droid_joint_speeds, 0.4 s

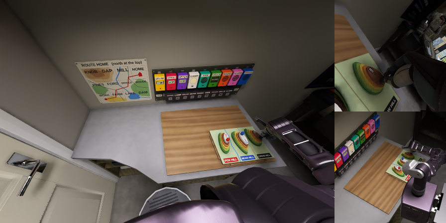R joints -43 62 32 87 32 -62 77, 255 -637 109, 1 -1 -100, 17 -99 1, 0, tips 13 34 104, 18 42 105, 3 41 104, -11 38 102, -23 40 92. Torso joints 783. Base. Head -17 50. Camera 120 -22 680, 62 -19 -76, -29 -96 0

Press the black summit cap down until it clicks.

[-0.03, 0.01, 0.04, 0.03, 0.01, -0.02, 0.00, 1.00, 0.000, -0.004, 0.002, -0.001, 0.007, 0.004, -0.001, 0.005, 0.004, 0.000, 0.005, 0.000, 0.000, 0.005, 0.000, 0.000, 0.000, 0.000, 0.000, 0.00, 0.00]
